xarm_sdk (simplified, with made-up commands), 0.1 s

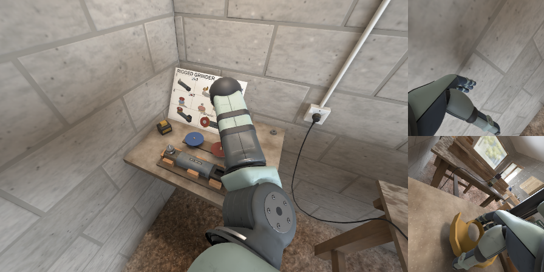R 183 -598 37, -17 -6 -98, -84 54 11, 81, tips 13 -9 103, 18 85 105, 3 86 105, -11 80 102. L 519 131 254, 5 4 -100, -100 -2 -5, 81, tips 13 11 103, 18 -89 104, 3 -90 105, -10 -90 102. Base. Head -58 45. Camera 98 -72 629, 38 -60 -70, -84 -54 0
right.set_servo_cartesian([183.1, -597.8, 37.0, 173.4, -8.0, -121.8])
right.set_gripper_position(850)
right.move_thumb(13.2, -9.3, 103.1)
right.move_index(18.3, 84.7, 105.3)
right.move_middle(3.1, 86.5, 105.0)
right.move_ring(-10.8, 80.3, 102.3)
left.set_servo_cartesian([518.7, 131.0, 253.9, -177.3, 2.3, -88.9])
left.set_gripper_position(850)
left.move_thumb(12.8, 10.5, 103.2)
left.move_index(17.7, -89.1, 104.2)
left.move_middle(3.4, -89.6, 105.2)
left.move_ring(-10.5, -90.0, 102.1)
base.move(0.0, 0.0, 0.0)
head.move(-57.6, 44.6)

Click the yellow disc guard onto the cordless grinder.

right.set_servo_cartesian([182.2, -597.7, 72.0, 173.4, -8.1, -121.8])
right.set_gripper_position(705)
right.move_thumb(10.6, 5.0, 105.1)
right.move_index(17.0, 69.8, 107.4)
right.move_middle(3.9, 76.2, 105.3)
right.move_ring(-9.8, 76.3, 102.3)
left.set_servo_cartesian([518.6, 131.8, 253.9, -177.2, 2.2, -88.9])
base.move(-0.2, 0.1, 0.0)
